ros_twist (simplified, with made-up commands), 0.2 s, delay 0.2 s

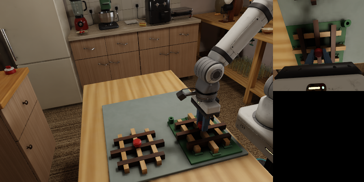R 431 33 70, 0 0 -100, 0 -100 0, 29. Base. Camera 744 516 554, -14 -85 -51, -97 21 -9

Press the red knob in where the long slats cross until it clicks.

twist: {linear: {x: -0.001, y: -0.001, z: -0.002}, angular: {x: 0.00, y: 0.00, z: 0.00}}
gripper: {position: 0.000}
cmd_vel: {linear: {x: 0.000, y: 0.000}, angular: {z: 0.00}}
